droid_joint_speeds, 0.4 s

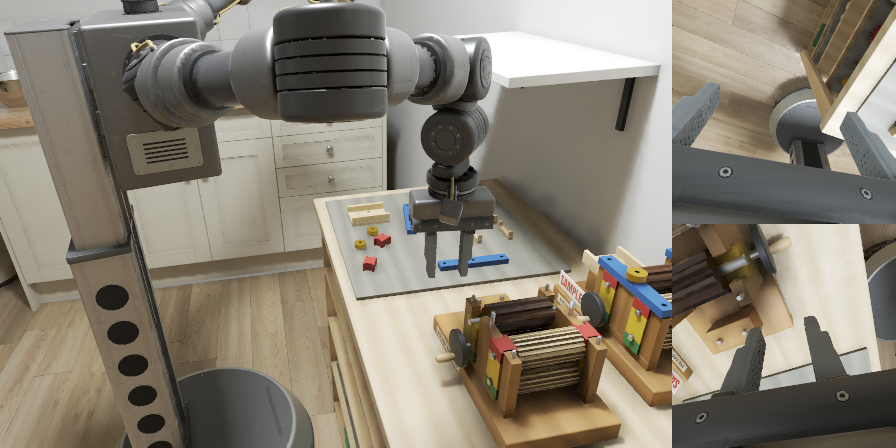R joints 123 70 -129 114 -79 7 59, 411 -495 164, 0 -1 -100, -95 31 0, 37. L joints 118 34 -125 97 -70 21 149, 552 310 220, 0 0 -100, 0 -100 0, 110. Torso joints 740. Base. Camera 68 -1049 575, 27 85 -46, 95 -32 -5

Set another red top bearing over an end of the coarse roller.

[-0.39, -0.48, 0.09, 0.45, 0.35, -0.28, 1.14, 0.67, 0.00, 0.00, 0.00, 0.00, 0.00, 0.00, 0.00, 0.00, 0.002, 0.000, 0.000, 0.000]
